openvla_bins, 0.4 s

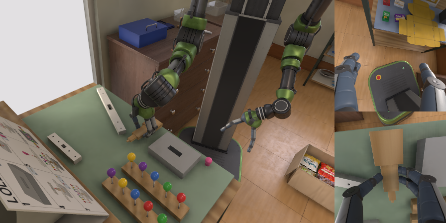R -94 69 862, -9 74 66, 76 48 -44, 30, tips 0 -24 144, 12 23 146, -12 23 146. L 324 127 1060, -53 81 27, -74 -59 32, 126, tips 0 75 145, 12 -74 147, -12 -74 147. Base. Camera 1455, 10 -75 -65

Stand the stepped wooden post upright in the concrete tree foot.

137 106 105 86 103 151 31 128 128 128 128 128 128 128 128 128 128 128 128 128 128 128 255 128 128 128 128 128 128 128 128 128 128 128 128
